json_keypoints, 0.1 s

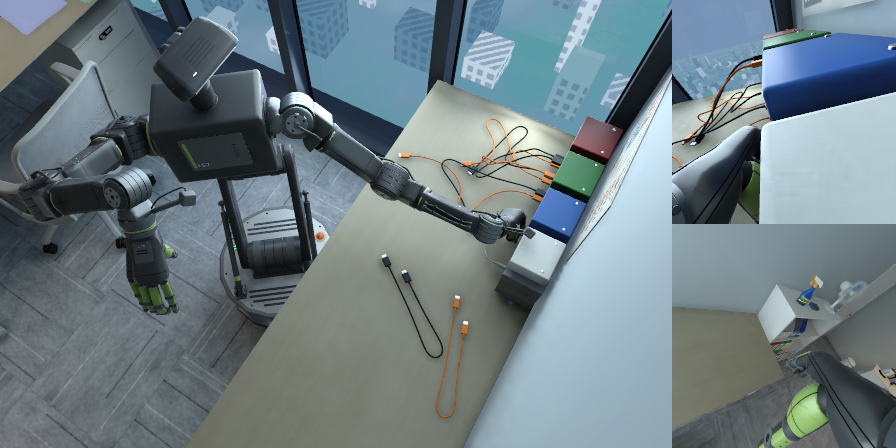R 502 -49 525, 0 0 -100, 100 0 0, 96, tips 15 -12 123, 21 106 124, 4 106 125, -13 107 122, -28 104 102. L 286 818 30, 20 37 -91, 87 -49 -1, 0, tips 12 -36 106, 19 -55 110, 6 -45 62, -10 -43 56, -22 -41 51. Base. Camera 924 322 1526, -45 -3 -89, 10 99 -8
{"right": {"points": [502.0, -48.8, 644.8, 443.8, -49.1, 524.9, 559.8, -49.0, 524.7], "thumb": [14.9, -12.0, 123.1], "index": [21.1, 105.7, 124.2], "middle": [4.0, 106.3, 125.3], "ring": [-12.5, 106.7, 121.6], "little": [-28.2, 104.4, 102.2]}, "left": {"points": [262.5, 772.9, 138.9, 295.0, 812.8, 30.1, 277.6, 822.7, 30.3], "thumb": [12.2, -35.9, 105.8], "index": [19.3, -55.0, 110.1], "middle": [6.4, -45.5, 62.2], "ring": [-10.3, -43.1, 55.9], "little": [-21.7, -41.5, 51.2]}, "base": [0.0, 0.0, 0.000]}

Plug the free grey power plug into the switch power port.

{"right": {"points": [502.4, -48.6, 644.7, 444.2, -48.8, 524.8, 560.2, -48.8, 524.6]}, "left": {"points": [263.9, 774.5, 139.0, 299.1, 813.1, 30.2, 276.7, 825.8, 30.5], "thumb": [12.2, -29.9, 106.8], "index": [18.3, -60.0, 110.1], "middle": [6.4, -45.5, 62.1], "ring": [-10.7, -42.5, 56.2], "little": [-21.2, -41.4, 51.5]}, "base": [0.1, 0.1, -0.001]}
